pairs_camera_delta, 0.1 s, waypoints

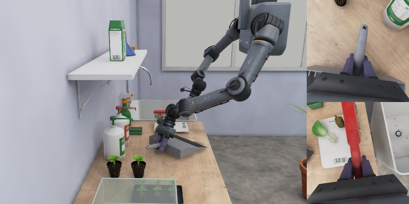R 215 71 1947, -41 87 27, 4 -27 96, 26. L 30 242 1525, -37 92 -8, -66 -20 73, 26. Base. Camera 688, -1 -96 -27

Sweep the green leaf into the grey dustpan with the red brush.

R: position x=+0 y=+3 z=+1 rotation rx=-0.8 ry=-0.4 rz=+0.2 grip=-26 | L: position x=+2 y=+3 z=-12 rotation rx=+0.2 ry=-8.6 rz=-2.7 grip=-26 | base forward=+0 left=+1 turn_left=+0.0
